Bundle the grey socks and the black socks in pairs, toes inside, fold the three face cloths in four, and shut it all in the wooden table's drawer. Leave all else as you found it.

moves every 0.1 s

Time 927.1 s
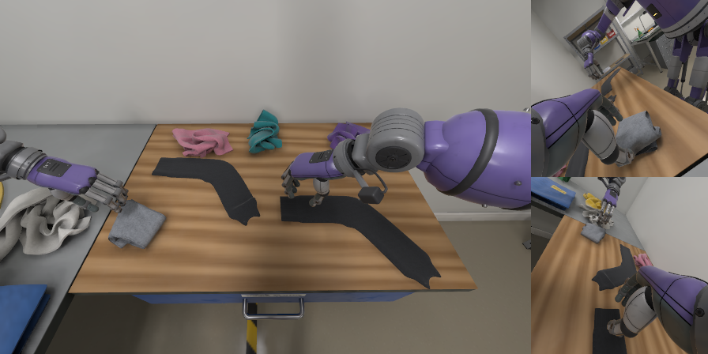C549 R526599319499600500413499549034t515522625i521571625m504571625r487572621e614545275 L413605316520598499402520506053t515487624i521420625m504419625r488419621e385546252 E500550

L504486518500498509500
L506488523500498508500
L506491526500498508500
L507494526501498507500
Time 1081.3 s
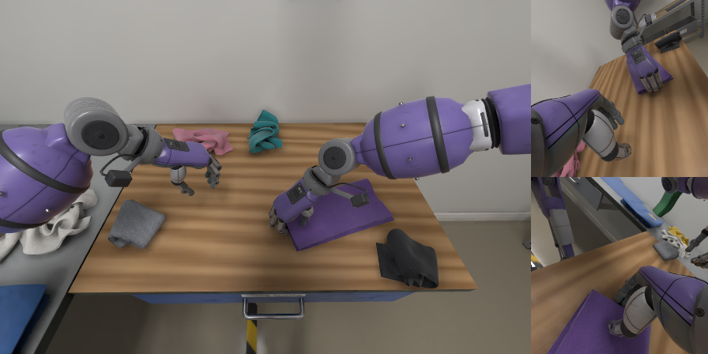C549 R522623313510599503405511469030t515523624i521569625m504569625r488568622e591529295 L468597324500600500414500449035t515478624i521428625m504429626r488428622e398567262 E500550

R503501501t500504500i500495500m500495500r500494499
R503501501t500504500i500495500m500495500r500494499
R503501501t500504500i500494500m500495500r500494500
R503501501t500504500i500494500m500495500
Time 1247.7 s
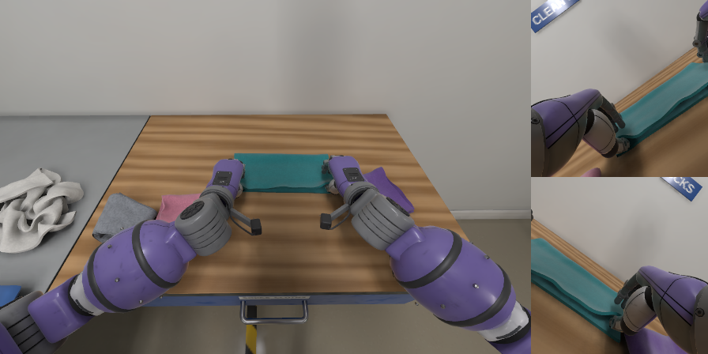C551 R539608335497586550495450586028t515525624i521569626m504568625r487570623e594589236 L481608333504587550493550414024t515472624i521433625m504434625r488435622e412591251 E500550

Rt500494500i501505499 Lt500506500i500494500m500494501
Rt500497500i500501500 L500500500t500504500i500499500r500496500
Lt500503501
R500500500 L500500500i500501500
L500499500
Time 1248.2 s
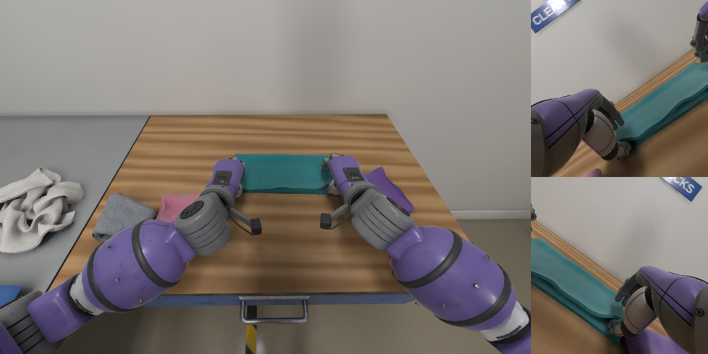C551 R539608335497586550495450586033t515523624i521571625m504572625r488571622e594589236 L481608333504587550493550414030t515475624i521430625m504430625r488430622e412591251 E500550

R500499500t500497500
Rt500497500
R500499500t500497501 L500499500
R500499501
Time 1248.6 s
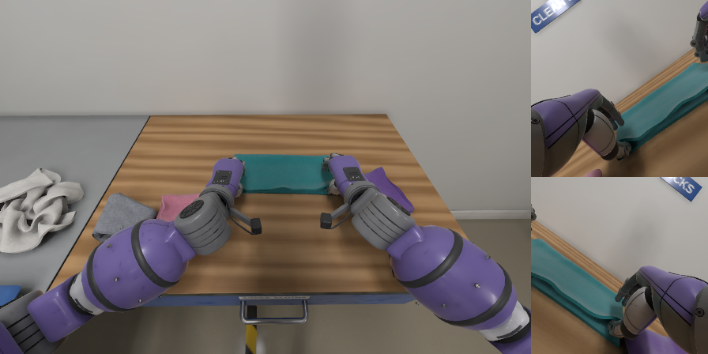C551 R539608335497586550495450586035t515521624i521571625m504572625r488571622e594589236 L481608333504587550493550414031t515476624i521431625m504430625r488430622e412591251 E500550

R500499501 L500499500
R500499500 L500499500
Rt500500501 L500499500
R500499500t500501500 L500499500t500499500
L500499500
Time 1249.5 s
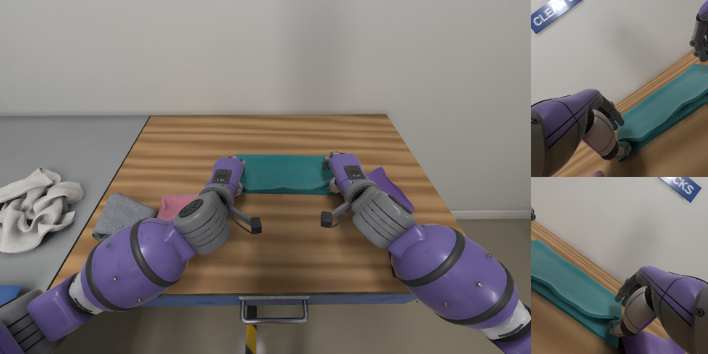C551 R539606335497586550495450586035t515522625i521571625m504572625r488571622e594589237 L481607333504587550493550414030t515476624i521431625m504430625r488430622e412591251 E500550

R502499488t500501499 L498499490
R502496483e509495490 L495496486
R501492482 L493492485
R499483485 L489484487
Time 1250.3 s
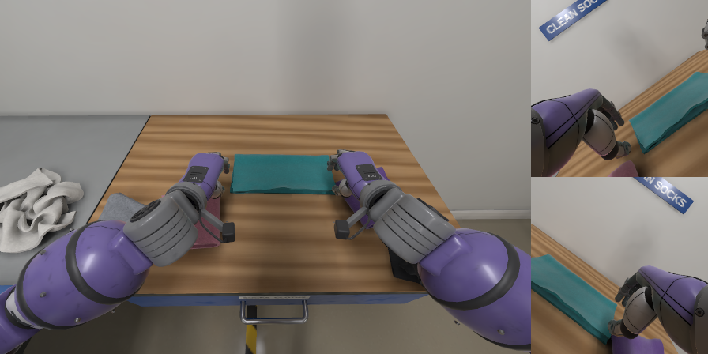C551 R538595326495587549490451587034t515523624i521571625m504572625r488571622e601583236 L472595325506587549489549414030t515476624i521431625m504430625r488430622e400584248 E500550

R490488504496486499500 L485489502497510500500
R488490506496485498500 L485490502498512500500
R486491507495485498500 L485492502498512501500
R484492508495485499500 L484493503498512501500
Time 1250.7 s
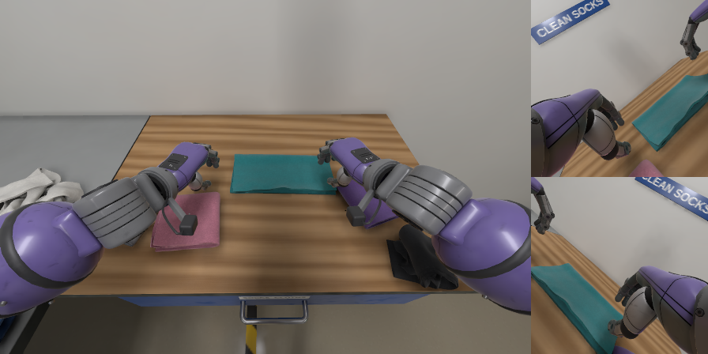C551 R532591328488591541470458585034t515523624i521571625m504572625r488571622e605576244 L466591326512589544474546415030t515476624i521431625m504430625r488430622e388571246 E500550

R483493509496485499500 L484493503497512500500
R483495509496484499500 L484493503497512500500
R482496509495484499500 L484493503498511500500
R482498509495485498500 L483494503498511500500
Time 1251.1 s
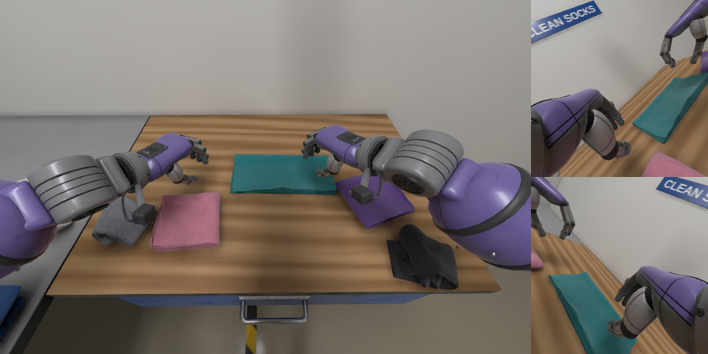C551 R525588331481593531450464579034t515523624i521571625m504572625r488571622e604571253 L459588327519590538459543420030t515476624i521431625m504430625r488430622e380557243 E500550

R482499508496485497500 L482493503499511500500
R482499508497485496500 L481493503500510500500
R482499508497486496500 L481494503500509500500
R481500508496485496500 L481494504499509500500
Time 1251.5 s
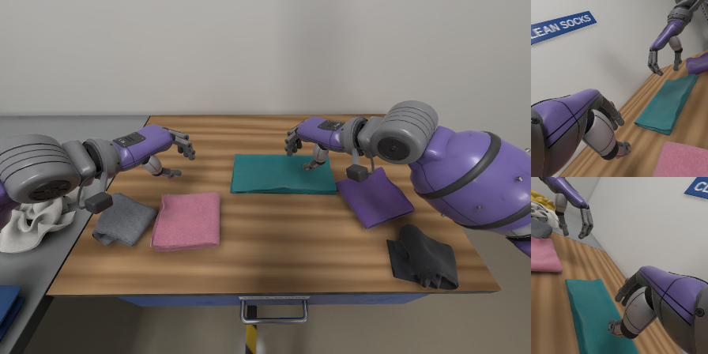C551 R517588334481596521432472567034t515523624i521571625m504572625r488571622e599568264 L451585328524591534447542427030t515476624i521431625m504430625r488430622e375546239 E500550

R480501508496485496500 L480494505499509500500
R479502509497485496500 L479494505500509499500
R479503508497486495500 L479495505500509499500
R480502508497487496500 L481495504500509500500
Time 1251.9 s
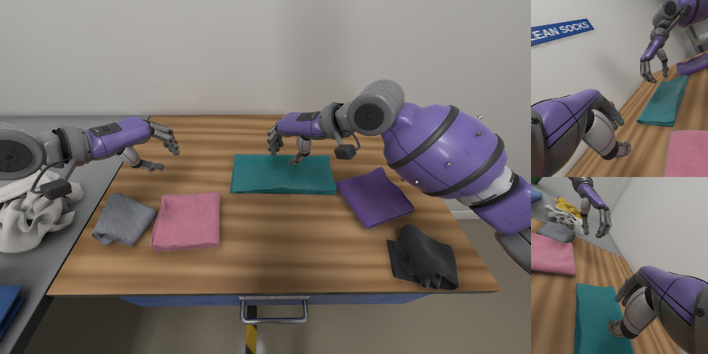C551 R508589338484598512416480551034t515523624i521571625m504572625r488571622e590566274 L442582330529591530438542434030t515476624i521431625m504430625r488430622e374541238 E500550

R481503507497488497500 L484495503500508500500
R486503505498491497500 L488497503500506500500
R489502504499493498500 L491498502500504500500
L495499501500502500500
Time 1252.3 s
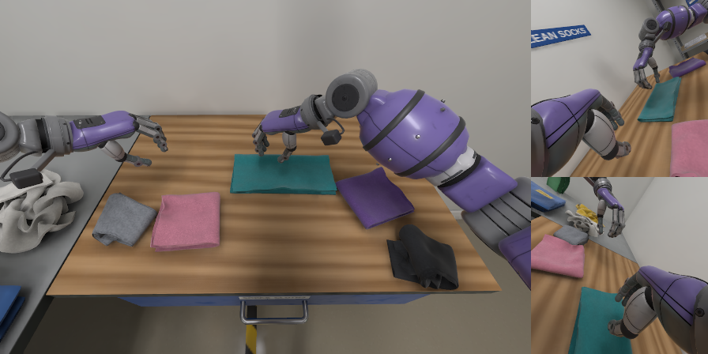C551 R501590340486599506409485539034t515523624i521571625m504572625r488571622e583564281 L437581331532591528432542440030t515476624i521431625m504430625r488430622e374541238 E500550

L498499500500501500500
L500500500
hold
R499501500t500499500r500501500
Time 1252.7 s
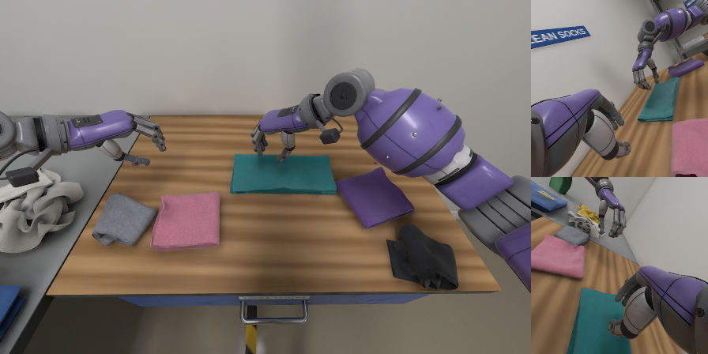C551 R501590340486599506409485538034t515523624i521571625m504572625r488571622e582564281 L436581331532591527431542441030t515476624i521431625m504430625r488430622e374541238 E500550

R495501501499498499500
R490501503499496497500
R485503504499495496500
R480505505499494496500e480493514
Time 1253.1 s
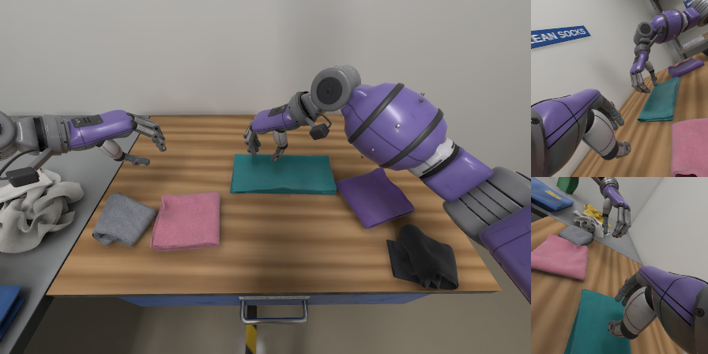C551 R496592341490599503406490533035t515522624i521571625m504572625r488572622e577563284 L436581331532591527431542441030t515476624i521431625m504430625r488430622e374541238 E500550

R478507505499492495500
R478508505499491494500
R479510504499490494500
R480512503499490494500
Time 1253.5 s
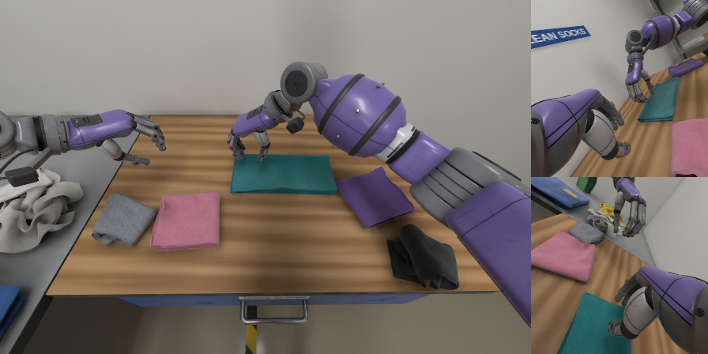C551 R487595343499600501402499519035t515522624i521571625m504572625r488572622e566560290 L436580331532591527431542441030t515476624i521431625m504430625r488430622e374541238 E500550

R482513503499491495500
R483514502499492495500
R485518501500492494500
R487521500500493494500
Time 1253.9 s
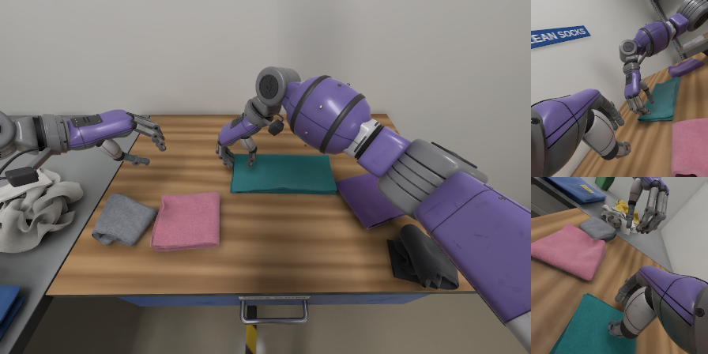C551 R480603344507600500400507506035t515522624i521571625m504572625r488572622e554559293 L436580331532591527431542441030t515476624i521431625m504430625r488430622e374541238 E500550

R492521500500496496500
R497518500500498498500
R500514500
R499511500
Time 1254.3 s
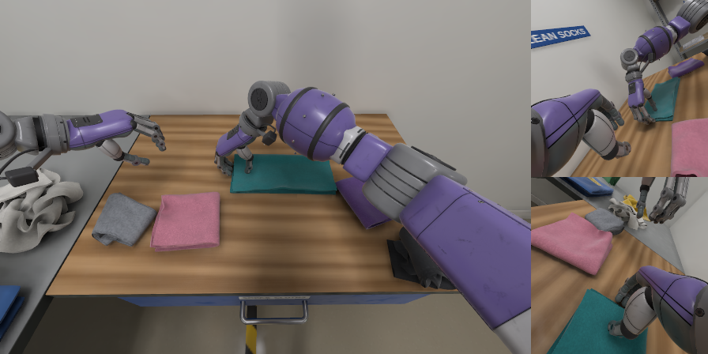C551 R479610344510600499401510503035t515522624i521571625m504572625r488572622e548560293 L436580331532591527431542441030t515476624i521431625m504430625r488430622e374541238 E500550

R500506500
hold
Rr500498500
Rt500505500i500498500m500499500r500495500
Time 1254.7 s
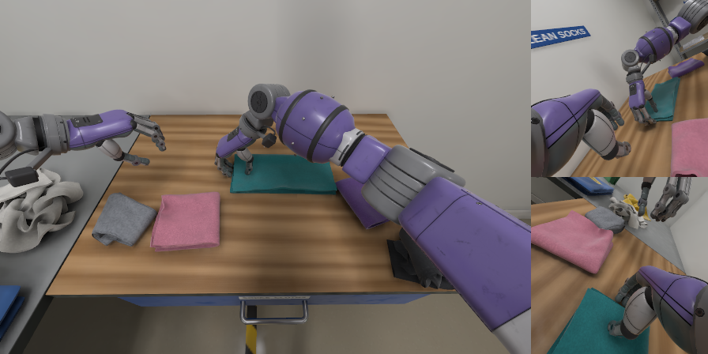C551 R479611344510600500401510503035t515522624i521571625m504572625r488571622e548561293 L436580331532591527431542441030t515476624i521431625m504430625r488430622e374541238 E500550

Rt501510499i500495499m500498500
R501501501t501519496i500490498m500495499r500496500
R502501500t502526492i499485496m500492498r500497500
R503500500t502522493i499487497m500492498r500496500
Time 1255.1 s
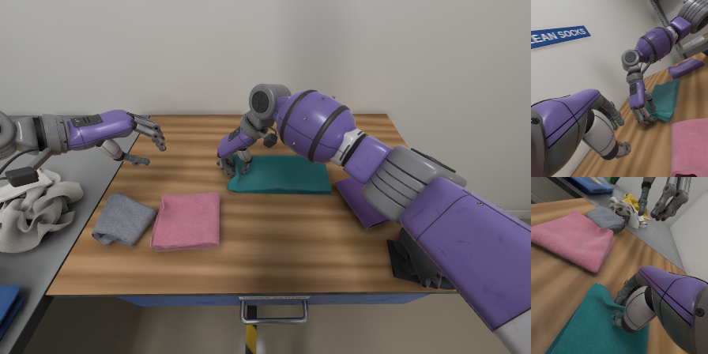C551 R480611344510599500401510503008t516540620i520561623m504565623r488566622e549561293 L436580331532591527431542441030t515476624i521431625m504430625r488430622e374541238 E500550

R503500500i500490498m500493499r500496500
R503500500t502513495i500489497m500494499r500496500
R504501500t502515494i500488496m500494499r500496500
R504501500i499487496m500494499r500496500
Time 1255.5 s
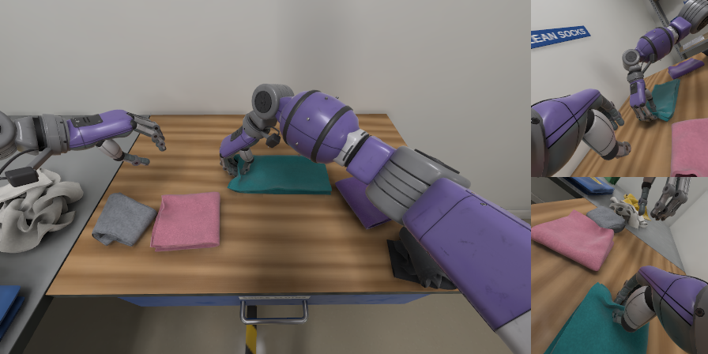C551 R481611344510600500401510503005t516541621i521561624m504561624r488561622e550561293 L436580331532591527431542441030t515476624i521431625m504430625r488430622e374541238 E500550

R504501500t502516493m500494498r500496500
R503501500t502517493i499486496m501493498
R503501500i500485495r500498500
R504501500t502518492m501493498r500498499
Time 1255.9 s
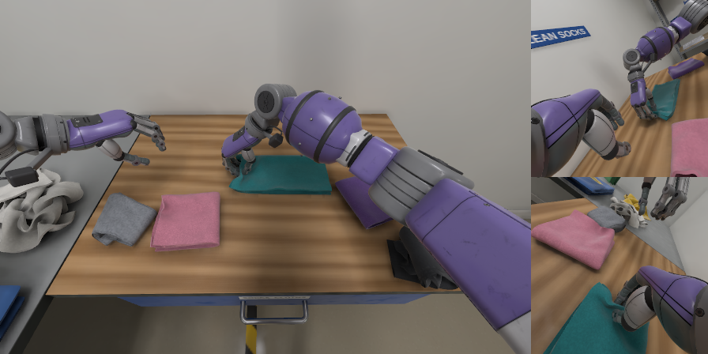C551 R482611344510600500401510503004t516540622i521560625m505560624r488558622e551561292 L436580331532591527431542441030t515476624i521431625m504430625r488430622e374541238 E500550

R504501500t502519492i500484495r500498499
Rr500498500
R501501500i499484494m500492497r500498500
Rt502520491r500498500
Rt502521491i499484494
Rm500492497
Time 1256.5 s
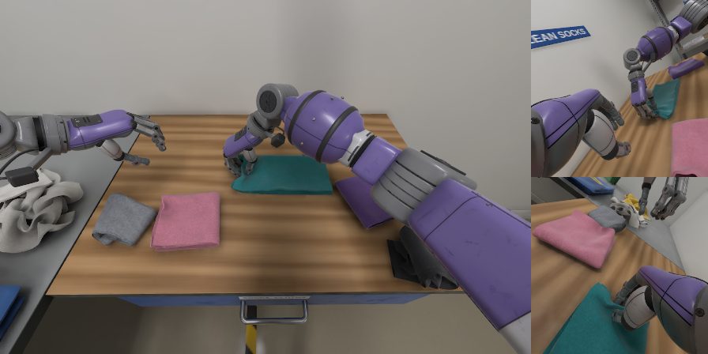C551 R483610344510600500401510503004t517540622i522560626m504559625r488554622e552562292 L436580331532591527431542441030t515476624i521431625m504430625r488430622e374541238 E500550

Rr500499500
Ri498483494
Rm500491496r500498500
R501500500t502522490
R501496500t502522490i499482493
R502490500
R503483500501500501500
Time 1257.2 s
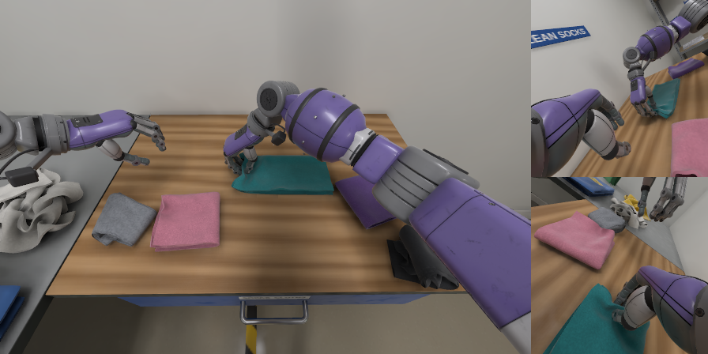C551 R484608343510599500401510503004t516540622i520559626m504558625r488553622e553561292 L436580331532591527431542441030t515476624i521431625m504430625r488430622e374541238 E500550

R505478500500500502500
R508474500500499503500e512489502
R510474500e513489502
R513474500500500502500e516491500
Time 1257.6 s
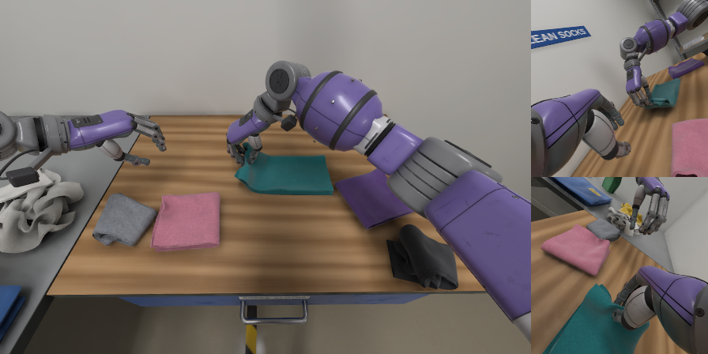C551 R487598344507600501400507503004t516540622i520559626m504559625r488553622e558557293 L436581331532591527431542441030t515476624i521431625m504430625r488430622e374541238 E500550

R516475499499500503500e516493500
R520475499500500503500e520492498
R524477499500500502500
R526480500500500503500
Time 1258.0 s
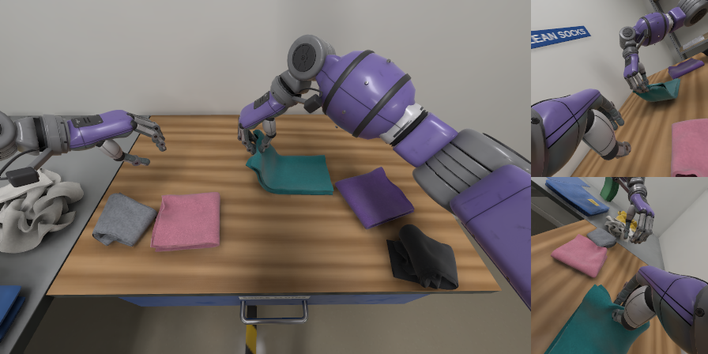C551 R495588343503600501400503503004t516540622i520560626m504559625r488553622e566554293 L436581331532591527431542441030t515476624i521431625m504430625r488430622e374541238 E500550

R527485500499500503500
R527492499499500503500
R527498499500500503500
R527505499500500504500
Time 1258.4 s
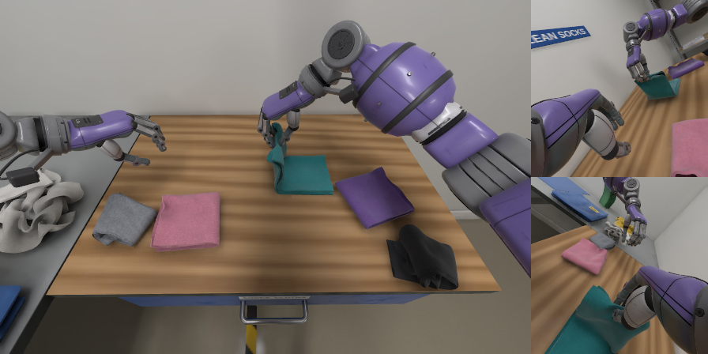C551 R507583343498600501400498503003t516541622i520560626m504559625r488553622e575554289 L436581331532591527431542441030t515476624i521431625m504430625r488430622e374541238 E500550

R530509499500500504500
R530512499500500504500
R528513500500500504500m501491496
R527515500500500504500
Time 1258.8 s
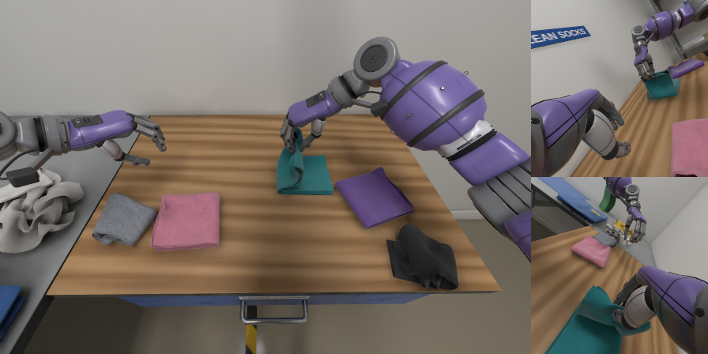C551 R519588343492600501400492503003t516541622i520560626m504559625r488553622e583558283 L436581331532591527431542441030t515476624i521431625m504430625r488430622e374541238 E500550

R525516499500500503500
R524518499499500503500
R523520500499500503500
R519520500500500502500
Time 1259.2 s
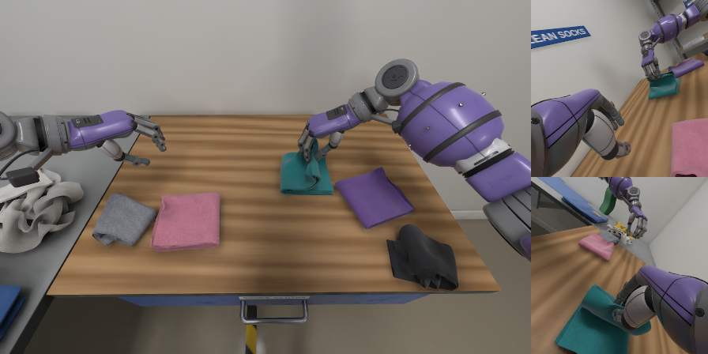C551 R530596342487599500401487503003t516541622i520560626m504559626r488553622e588562279 L436581331532591527431542441030t515476624i521431625m504430625r488430622e374541238 E500550

R516519500501500502500
R511515499e506503494
R508512499500500501500
hold
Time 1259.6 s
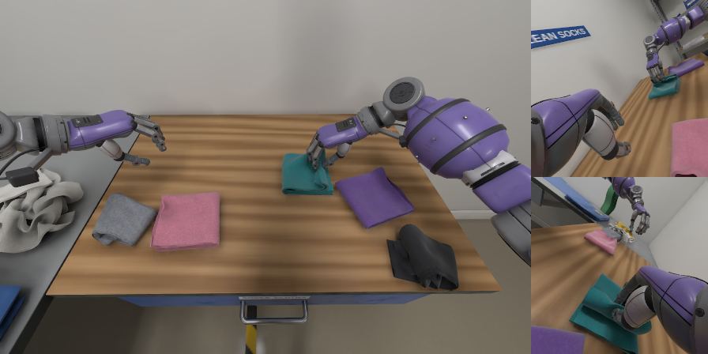C551 R535602342484599501401484503003t516541622i520560626m504559626r488553622e590563276 L436581331532591527431542441030t515476624i521431625m504430625r488430622e374541238 E500550

L500500500
R500500500
hold
hold
R501500500500501502500
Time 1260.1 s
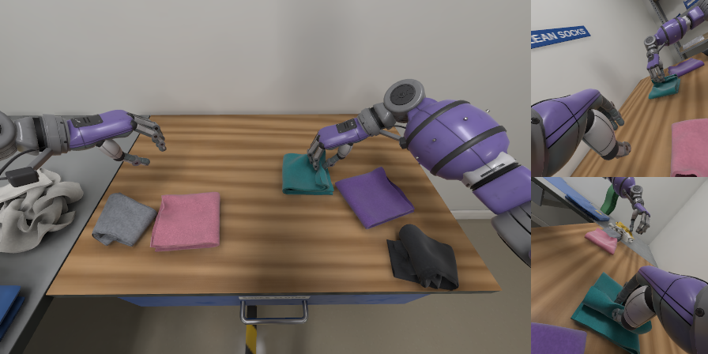C551 R535603342484599501401484503003t516541622i520560626m504559626r488553622e590564276 L436581331532591527431542441030t515476624i521431625m504430625r488430622e374541238 E500550

R502500500500501505500
R504501500500501507500
R505503500500501508500
R505503500501501510500
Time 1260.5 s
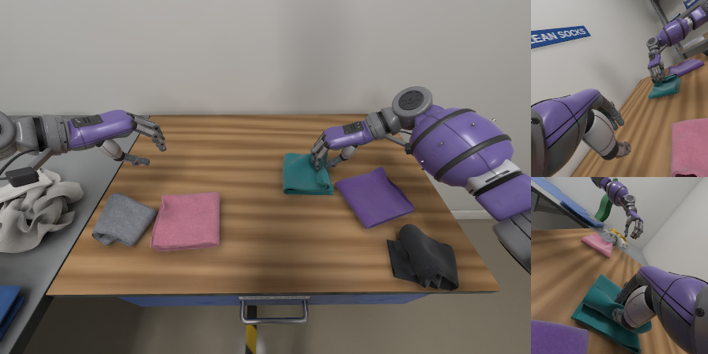C551 R536603342473596502404473504003t516541622i520560626m504560626r488553622e591566274 L436581331532591527431542441030t515476624i521431625m504430625r488430622e374541238 E500550

R505503500501501511500
R505503500500501512500
R505504499500501512500r500499500
R505505500501502512500
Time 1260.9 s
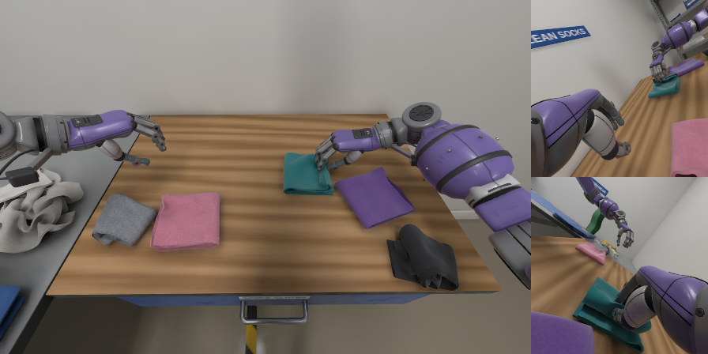C551 R538605342457590503410457506003t516542622i520560626m504560626r488553622e591569271 L436581331532591527431542441030t515476624i521431625m504430625r488430622e374541238 E500550

R504505500501501511500
R504505499500501510500m500489495
R503504500500501509500
R502504500501500507500
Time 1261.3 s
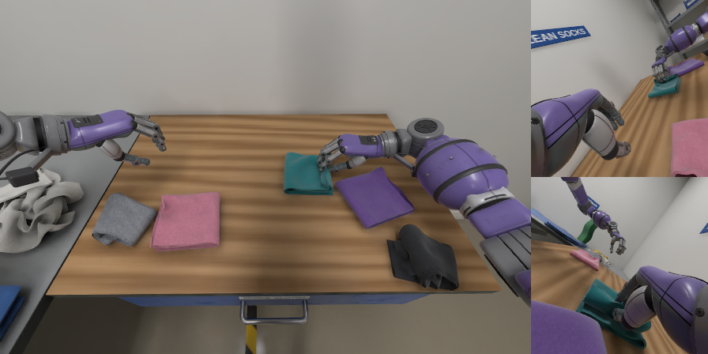C551 R539606342444583505418444507003t516542621i520561626m503560626r488552622e589573270 L436581331532591527431542441030t515476624i521431625m504430625r488430622e374541238 E500550

R502503500501500505500
hold
R500500500500500501500
hold
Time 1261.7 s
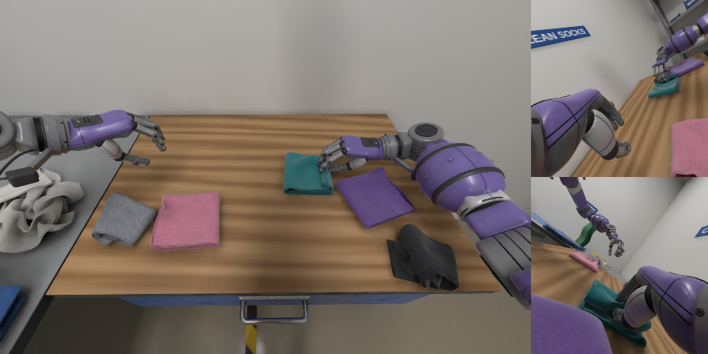C551 R539607342441581505420441506003t515543621i520561626m503560627r488552622e588574270 L436581331532591527431542441030t515476624i521431625m504430625r488430622e374541238 E500550

hold
R499498500500500499500
R497495500499500497500
R496491500499500496500
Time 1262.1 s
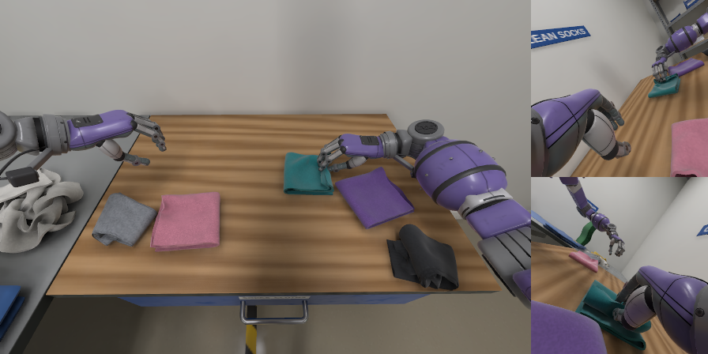C551 R539605342443582504418443507003t515543621i520561626m503560627r488552622e589573270 L436581331532591527431542441030t515476624i521431625m504430625r488430622e374541238 E500550

R495489500500499495500
R494488500500499493500
R492488501500499493500
R489488501500499493500e504489505
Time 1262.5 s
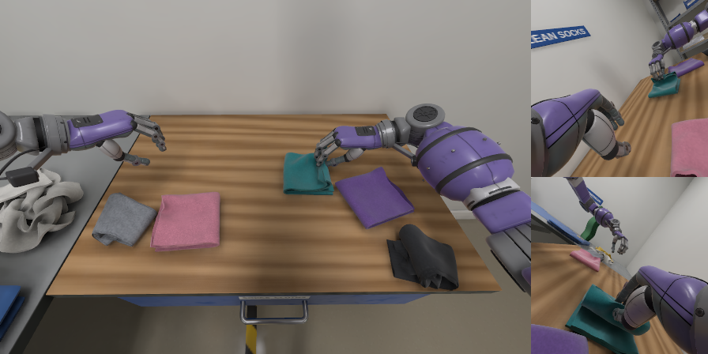C551 R536600342452588504413452505003t516542622i520561626m503560626r488552622e590571270 L436581331532591527431542441030t515476624i521431625m504430625r488430622e374541238 E500550

R487488500499499493500e502489506
R486489500499498493500
R485491500500498493500
R487493501500499494500
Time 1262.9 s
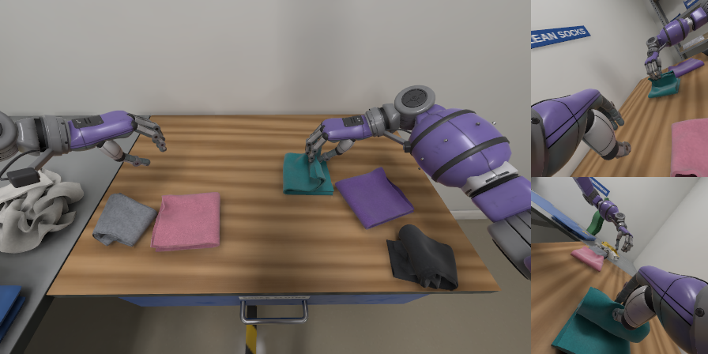C550 R531595346462592502408462504003t516542622i520560626m503560626r488552622e591566278 L437580335532591527431542441030t515476624i521431625m504430625r488430622e375540242 E500550

R492497500500499495500
R497505500500499497500t502521491
R500512500
R502516500500500501500i500480492
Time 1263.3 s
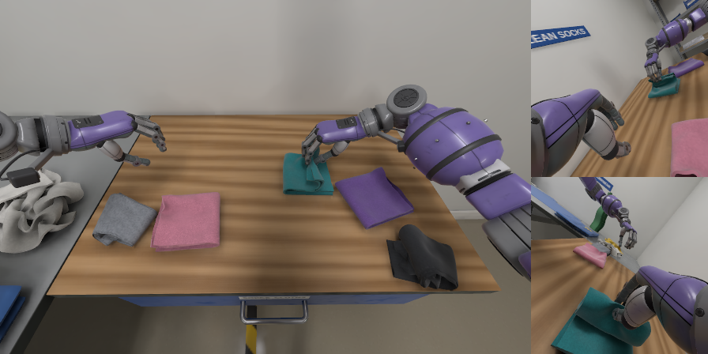C550 R530598347465594501406465503003t516542622i520561626m503560626r488552622e590566279 L438580335532591527431542441030t515476624i521431625m504430625r488430622e375540242 E500550

R504515500500500503500
R506513500500500504500r500499500
R507511500500500504500t502522490m501489495
R506507500500500503500
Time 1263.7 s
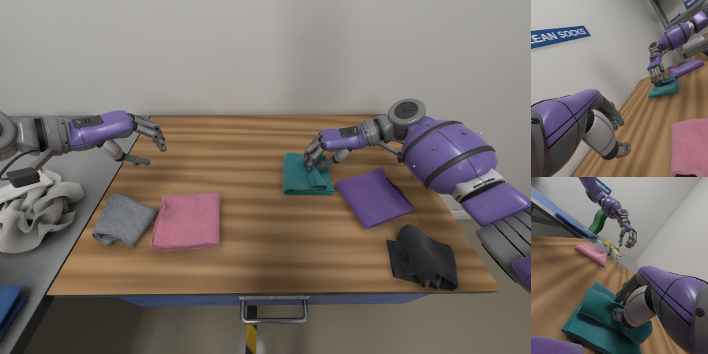C550 R533603347460592501408460503003t516542622i522560626m504560626r488552622e589568278 L437580335532591527431542441030t515476624i521431625m504430625r488430622e375540242 E500550

R505506500500500502500
hold
hold
hold
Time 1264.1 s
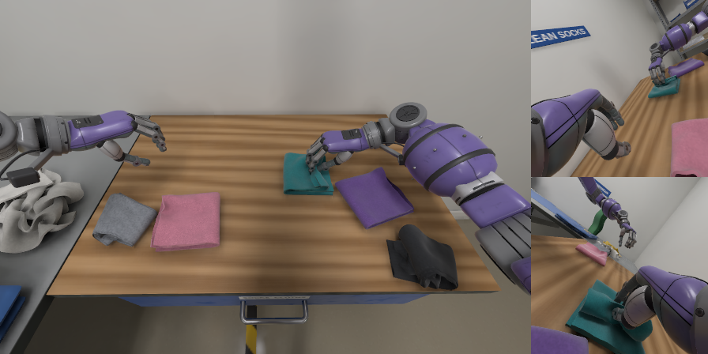C550 R534604347459591501409459503003t517542622i522560626m504560627r488552622e589569278 L437580335532591527431542441030t515476624i521431625m504430625r488430622e375540242 E500550

R499497500500500499500
R498493500
R497488500500500498500
R495485500500500497500
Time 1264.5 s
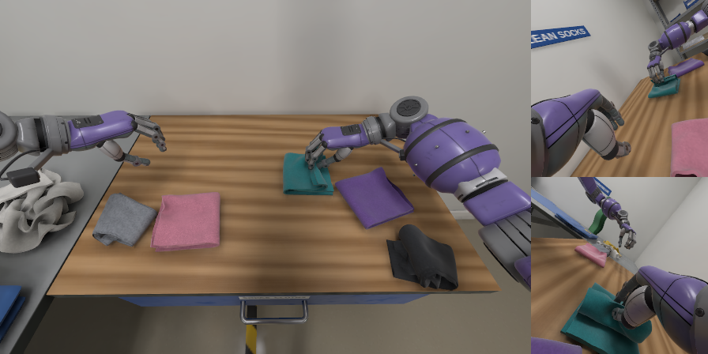C550 R533601347461592501408461503003t517542622i522560626m504560627r488552622e590568278 L437580335532591527431542441030t515476624i521431625m504430625r488430622e375540242 E500550

R493482500500500496500
R492482500500500496500
R490483500500500496500
R488482501500500496500
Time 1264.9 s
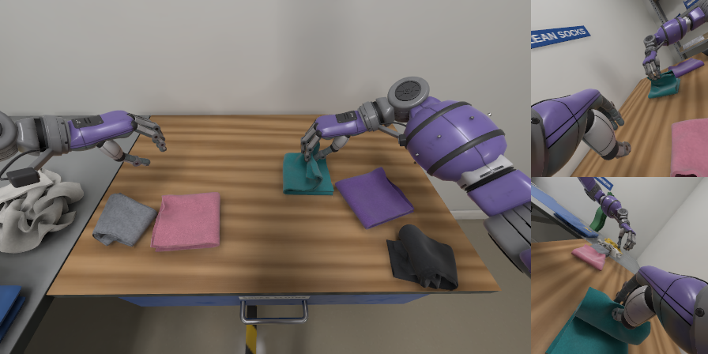C550 R529593347467594502406467503003t517542622i522560626m504560626r488551622e590565280 L437580335532591527431542441030t515476624i521431625m504430625r488430622e375540242 E500550

R487484500500500496500e500489508
R485484500500500496500
R484485500500500496500
R483487501500500497500
